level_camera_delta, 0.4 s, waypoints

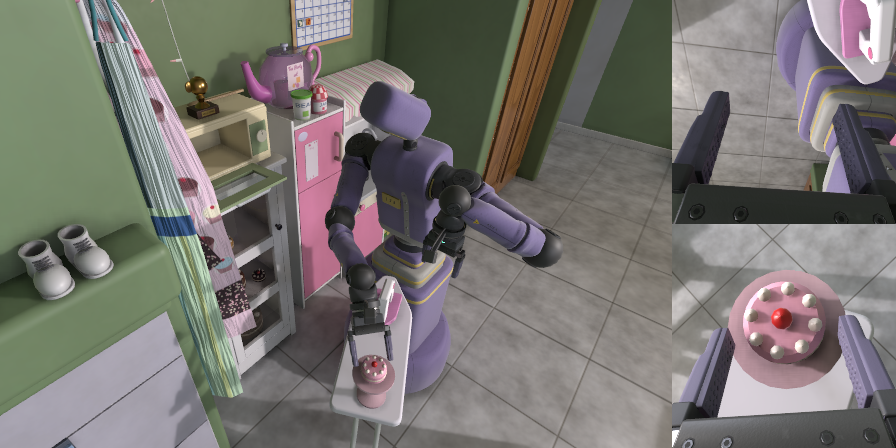R 86 753 506, 14 67 -73, -98 0 -18, 68. L 247 619 664, 0 100 0, -75 0 66, 68. Camera 1445, 0 60 80, 100 -1 0

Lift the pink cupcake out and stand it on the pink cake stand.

R495435530501501500500 L500499500500500500500
